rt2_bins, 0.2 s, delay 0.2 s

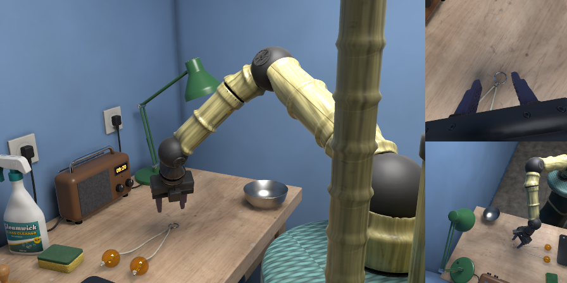R 633 253 953, 48 0 -88, 0 -100 0, 55. Camera -432 412 1481, 92 -25 -30, -27 -96 -4

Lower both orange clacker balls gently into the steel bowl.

0 128 128 127 128 130 127 129
